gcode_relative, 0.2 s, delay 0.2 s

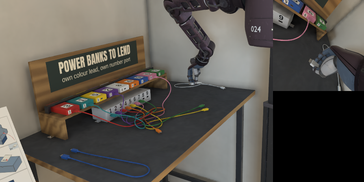R -91 -558 920, 0 0 -100, -12 -99 0, 11, tips 13 29 103, 20 52 105, 5 52 105, -9 35 47, -18 35 42. Base. Camera 851 537 1322, -47 -84 -29, -86 51 -9

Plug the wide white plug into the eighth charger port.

G91 G1 X0.0 Y0.0 Z0.0 A0.0 B0.0 C0.0 S0.0
